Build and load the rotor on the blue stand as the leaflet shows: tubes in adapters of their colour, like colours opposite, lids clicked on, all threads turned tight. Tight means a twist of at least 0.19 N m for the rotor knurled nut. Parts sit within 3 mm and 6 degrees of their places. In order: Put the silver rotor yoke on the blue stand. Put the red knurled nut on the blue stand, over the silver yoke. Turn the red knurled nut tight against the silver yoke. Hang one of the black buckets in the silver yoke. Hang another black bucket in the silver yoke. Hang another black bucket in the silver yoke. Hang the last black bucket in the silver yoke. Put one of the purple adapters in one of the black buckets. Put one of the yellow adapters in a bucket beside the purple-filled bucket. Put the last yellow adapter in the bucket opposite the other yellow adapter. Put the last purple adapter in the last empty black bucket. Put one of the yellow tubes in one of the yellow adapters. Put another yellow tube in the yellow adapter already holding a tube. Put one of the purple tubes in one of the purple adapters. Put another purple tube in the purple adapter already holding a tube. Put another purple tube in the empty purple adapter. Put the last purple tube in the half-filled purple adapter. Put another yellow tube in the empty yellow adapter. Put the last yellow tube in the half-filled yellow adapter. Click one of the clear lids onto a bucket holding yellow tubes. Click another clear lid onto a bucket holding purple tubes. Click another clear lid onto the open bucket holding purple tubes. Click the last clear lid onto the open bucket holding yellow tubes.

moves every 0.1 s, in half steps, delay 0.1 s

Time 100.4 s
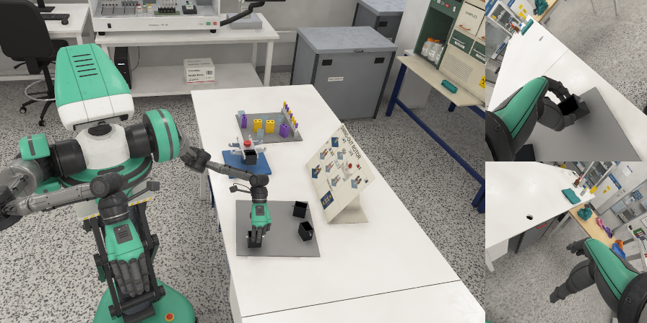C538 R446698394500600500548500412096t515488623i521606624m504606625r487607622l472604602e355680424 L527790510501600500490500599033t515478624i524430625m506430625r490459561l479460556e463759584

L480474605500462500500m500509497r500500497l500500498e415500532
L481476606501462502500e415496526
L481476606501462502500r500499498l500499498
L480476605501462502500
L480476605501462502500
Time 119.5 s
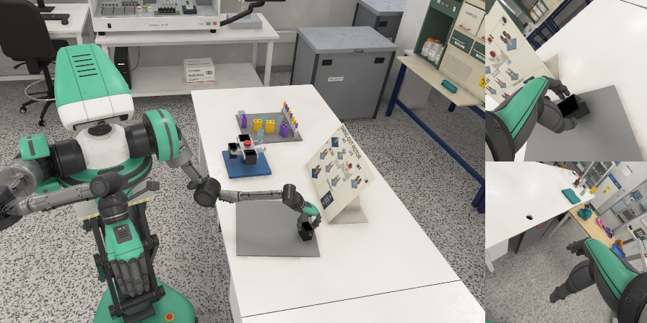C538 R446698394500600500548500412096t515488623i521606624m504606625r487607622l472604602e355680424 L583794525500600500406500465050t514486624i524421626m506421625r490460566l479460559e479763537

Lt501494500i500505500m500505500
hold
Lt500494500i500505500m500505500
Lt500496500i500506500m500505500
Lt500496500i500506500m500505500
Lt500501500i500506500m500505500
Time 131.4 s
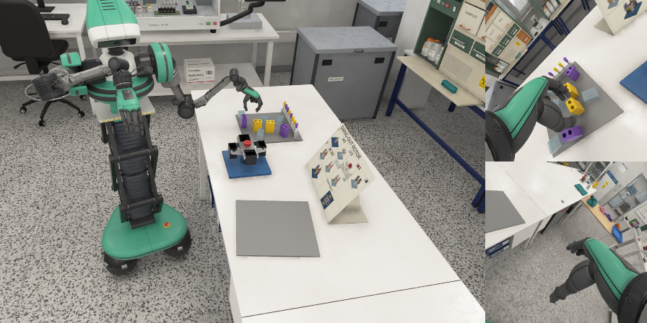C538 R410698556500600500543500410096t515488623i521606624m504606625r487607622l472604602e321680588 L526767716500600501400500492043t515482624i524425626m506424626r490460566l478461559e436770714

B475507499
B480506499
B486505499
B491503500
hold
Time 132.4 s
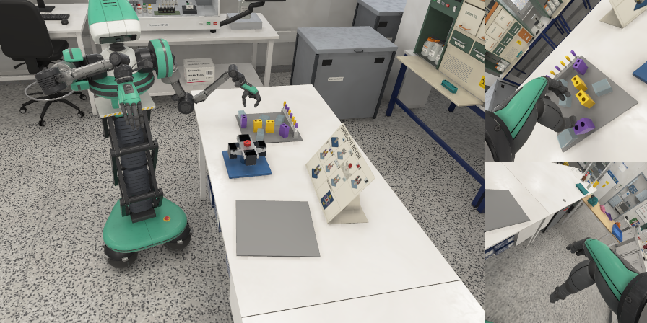C538 R408698567500600500543500410096t515488623i521606624m504606625r487607622l472604602e319680601 L525767727500600501400500493043t515482624i524425626m506424626r490460566l478461559e434770727

L494516508
L486534514500498500500
L476556525
L473564530500498500500
L473564530500496500500
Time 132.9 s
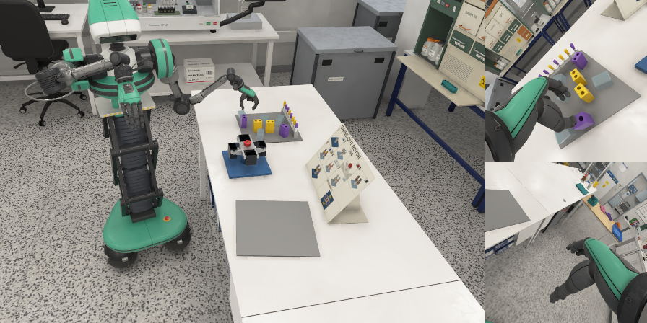C538 R408698567500600500543500410096t515488623i521606624m504606625r487607622l472604602e319680601 L521776731500600501400500492043t515482624i524425626m506424626r490460566l478461559e428772727

L478552523
L486534514
L494518505
hold
hold
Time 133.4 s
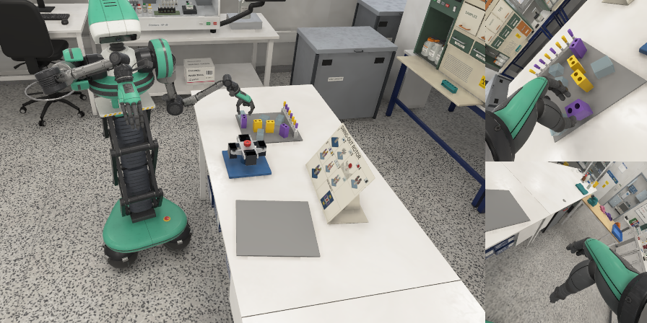C538 R408698567500600500543500410096t515488623i521606624m504606625r487607622l472604602e319680601 L517785735500600501400500490043t515482624i524425626m506424626r490460566l478461559e418774727

hold
hold
L500512500i499499500
L500526500497500500500
L499532498
L499526498
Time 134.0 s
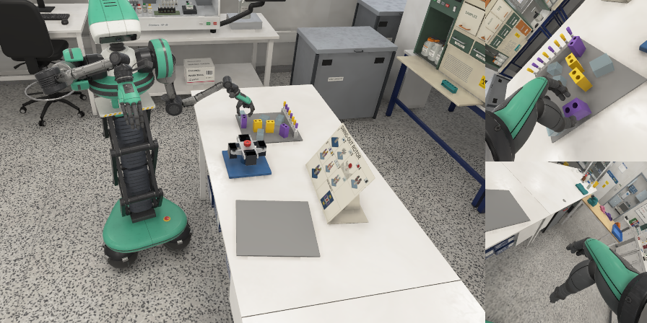C538 R408698567500600500543500410096t515488623i521606624m504606625r487607622l472604602e319680601 L517789735500600500400500490043t515482624i523424626m506424626r490460566l478461559e417774727

L499516498
hold
hold
L500498500500498500500
hold
hold
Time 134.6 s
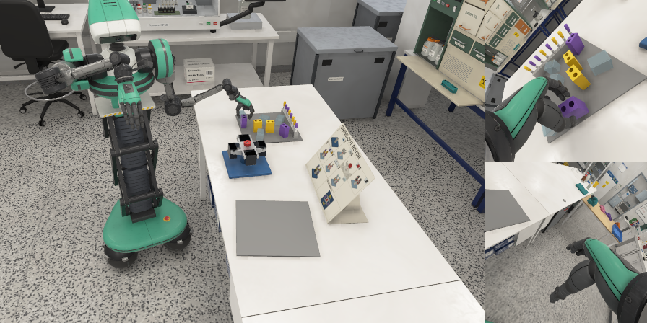C538 R408698567500600500543500410096t515488623i521606624m504606625r487607622l472604602e319680601 L517791735500600500401500490043t515482624i523424626m506424626r490460566l478461559e415774726

L500500500t500497500i500503500m500503500
Lt500495500i500505500m500505500
Lt500495500i500505500m500505500
Lt500495500i500505500m500505500
Lt500496500i500505500m500505500
Lt500496500i500506500m500506500
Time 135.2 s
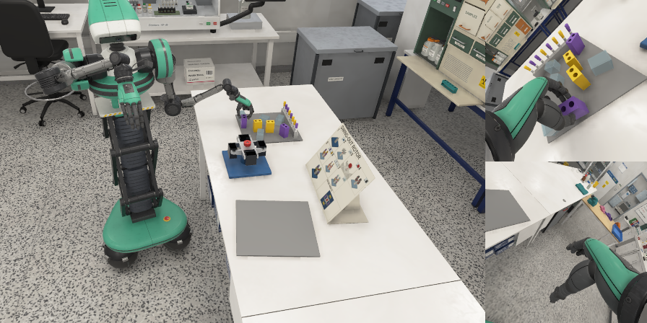C538 R408698567500600500543500410096t515488623i521606624m504606625r487607622l472604602e319680601 L517792735500600500401500489031t515477625i523430626m506430626r490460566l478461559e415774726

Lt500495500i500506500m500506500
Lt500499500i500501500m500501500
Lt501492498i500503499m500503498r500500499
Lt501485496i499506498m500506497r500500497l500500497
L499498498500502500500t502481494i499508497m499508496l501500497
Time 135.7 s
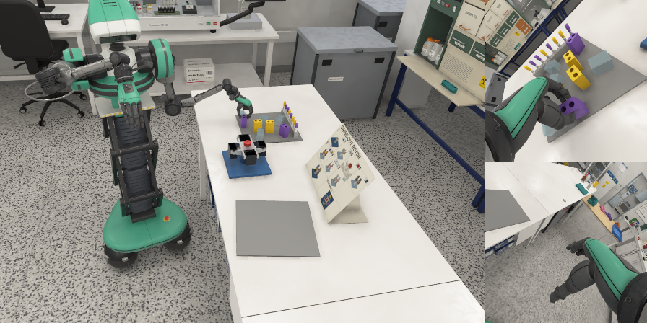C538 R408698567500600500543500410096t515488623i521606624m504606625r487607622l472604602e319680601 L517791735500600500401500489027t515475625i524433626m506433626r490460565l478461559e415774726

L499484493500506500500t501482495r500500497
L499468483500510500500i499510498m499509497r500500497l501499498
L501460463500522500500i499510498l501500498
L500462446500532500500r500500497l500500498
L499464439500538500500r500500497l500500498
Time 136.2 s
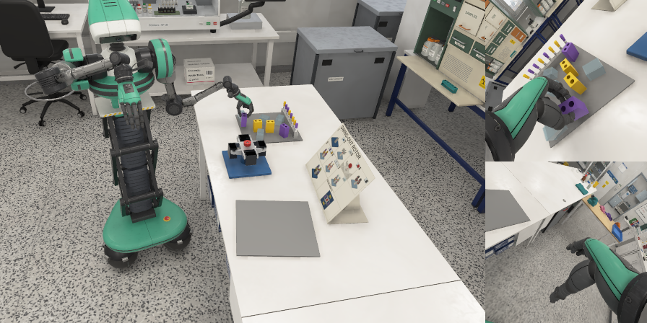C538 R408698567500600500543500410096t515488623i521606624m504606625r487607622l472604602e319680601 L517786729500600500400500501025t515474624i523434626m506434625r490460561l479460555e417774727

L499464436500540500500
L499464436500540500500r500499498l500499498
L501464435500538500500
L501464435498538501500
L499466436498540501500r499499499l500499499
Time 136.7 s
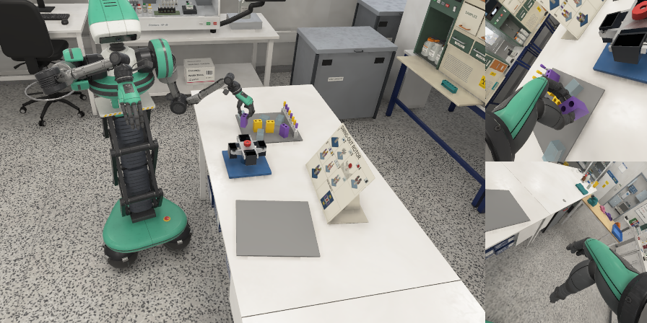C538 R408698567500600500543500410096t515488623i521606624m504606625r487607622l472604602e319680601 L517777713500600501406500535025t515474624i523434626m506434625r490459558l479459552e424773729

L499466436498540501500
L499464436497538500500
L499464436499538498500m500509497r500499499l500500499
L499466436500540500500
L499464436500540500500
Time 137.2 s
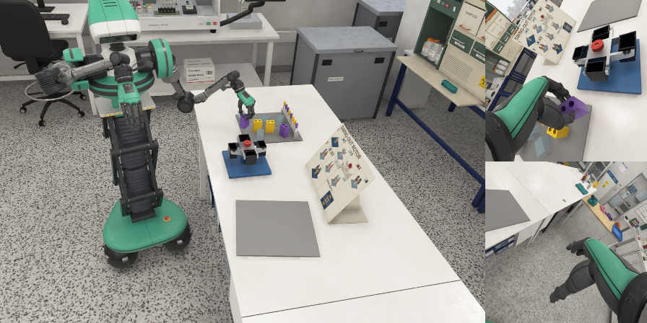C538 R408698567500600500543500410096t515488623i521606624m504606625r487607622l472604602e319680601 L517768696500600501424500565025t515474624i523434626m506434625r490458556l478458551e434770729

L499464436498538501500
L499464436498538501500
L499464436498538501500
L499464436499540498500e553468498
L499466436499538498500e556460518
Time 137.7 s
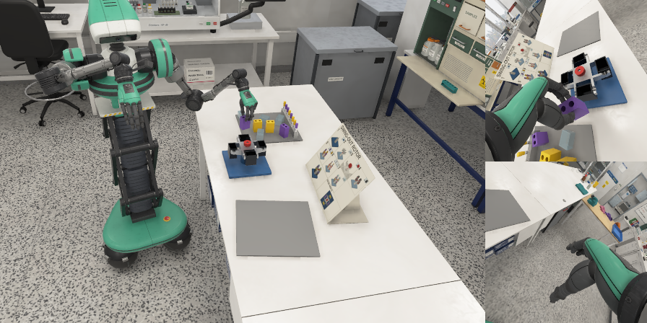C538 R408698567500600500543500410096t515488623i521606624m504606625r487607622l472604602e319680601 L517759678500600501454499589025t515474624i523434626m506434625r490458556l478458551e450762726

L499470439500538500500e555456519
L500478443498534501500e547462500
L500500459498526501500
L500524474498514501500
L500526490497506500500
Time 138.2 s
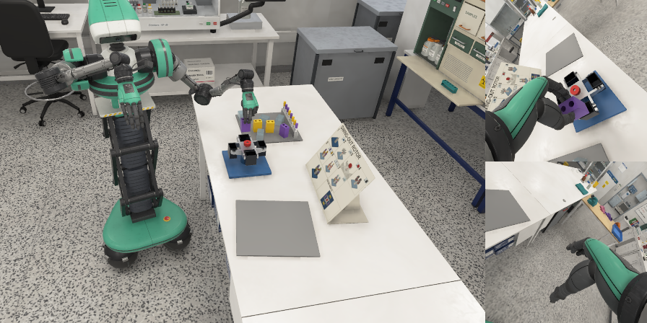C538 R408698567500600500543500410096t515488623i521606624m504606625r487607622l472604602e319680601 L517756666499600502478498598025t515474624i523434626m506434625r490458556l478458551e459755727

L500516497
hold
hold
hold
hold
L496502498497498500500
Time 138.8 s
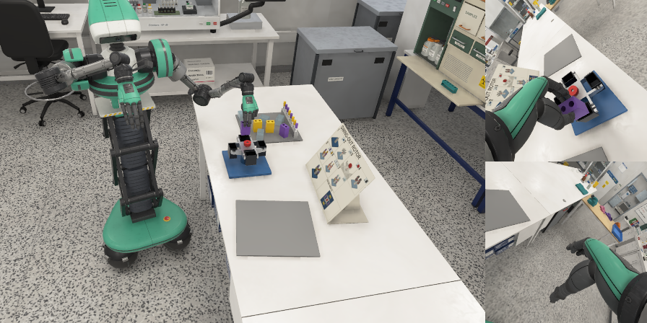C538 R408698567500600500543500410096t515488623i521606624m504606625r487607622l472604602e319680601 L517759665500600501479499598025t515474624i523434626m506434625r490458556l478458551e458756727

L493506498496498501500
L494512499496498501500
L498516501
L500520500
L500522500
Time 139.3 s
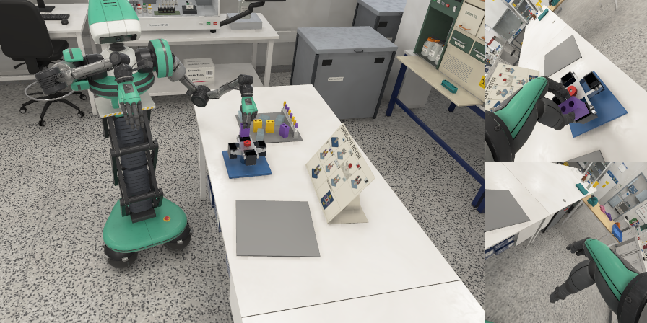C538 R408698567500600500543500410096t515488623i521606624m504606625r487607622l472604602e319680601 L516762665499600498478502598025t515474624i523434626m506434625r490458556l478458551e456758728

L500534500
L500548500
L500556500
L498554501
L498536501
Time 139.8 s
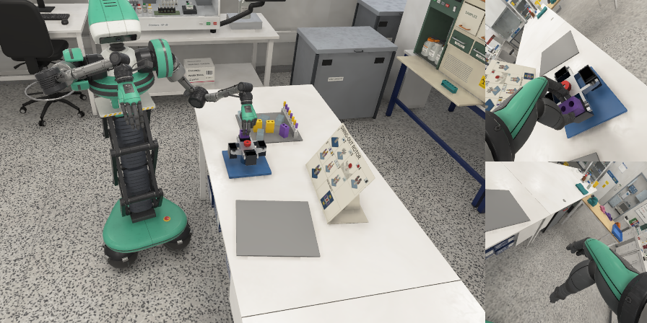C538 R408698567500600500543500410096t515488623i521606624m504606625r487607622l472604602e319680601 L516773665499600498478502598025t515474624i523434626m506434625r490458556l478458551e452761729

L499518498
hold
hold
hold
L500500500t501487497i499508498m500507498r500499500
Lt500496499i500503499m500502499r500499500
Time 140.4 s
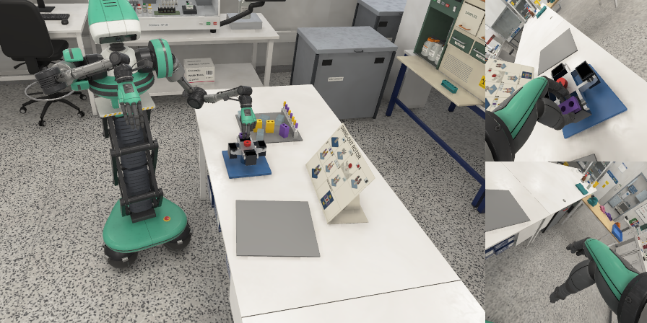C538 R408698567500600500543500410096t515488623i521606624m504606625r487607622l472604602e319680601 L516776664500600498478502598025t515474624i523434626m506434625r490458556l478458551e450762729

L500496500t500501500i500499500m500499500r500501500
L500492500t500501500i500498500m500498500r500501500
L500472503t500501500i500498500m500498500
L503456510t500502500i500497500m500498500
L515454540t500505500i500493500m500494500r500500501l500501501
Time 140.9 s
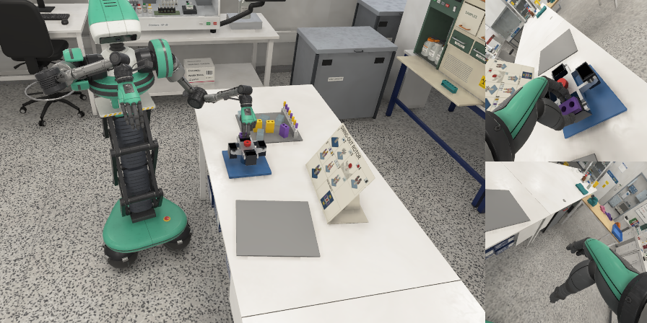C538 R408698567500600500543500410096t515488623i521606624m504606625r487607622l472604602e319680601 L516774665499600498478502598029t514477624i524432626m506432625r490458556l478458551e451762729

L527464574t500510500i500489500m500489500r500502503
L533486597503500500500i500490500m500490500r500501506l500501504
L535506606t501506500l501501503
L537516607r500500503l501501506
L538516606r500500502
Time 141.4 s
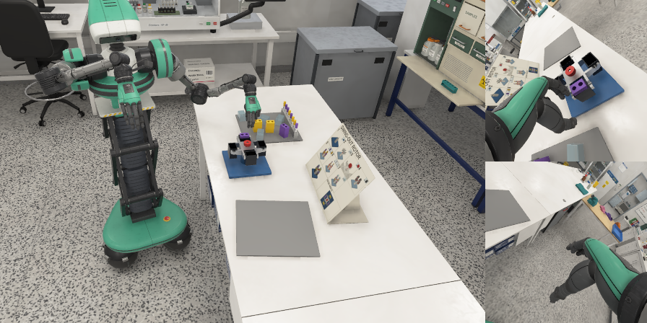C538 R408698567500600500543500410096t515488623i521606624m504606625r487607622l472604602e319680601 L523768683500600499478501598051t514486624i524420626m506420626r490459561l478460554e453758736

L537514604r500500502l500501504
L537516604r500500502l500500502
L537518602503500500500r500500502
L536520597r500500502
L529530585
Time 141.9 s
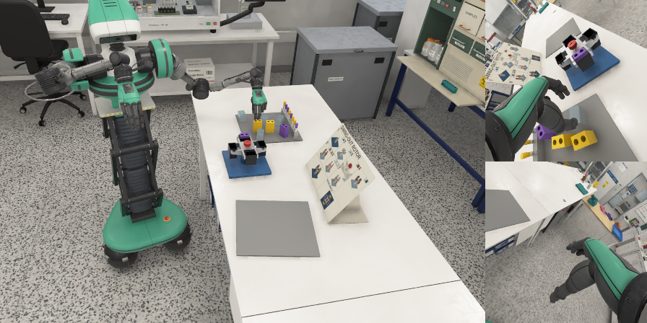C538 R408698567500600500543500410096t515488623i521606624m504606625r487607622l472604602e319680601 L532772710499600499478501598052t515487624i524419626m506420626r490459564l478461559e454754744

L522542567
L513550538
L506550513503500497500
L500536500
L499518498
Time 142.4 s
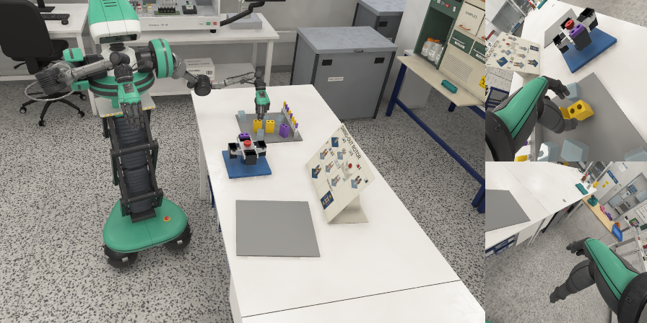C538 R408698567500600500543500410096t515488623i521606624m504606625r487607622l472604602e319680601 L537783724499600500478500598052t515487624i524419626m506420626r490459566l478461559e455752747

L499506498
hold
hold
hold
L500512500t500495500i500505500m500505500
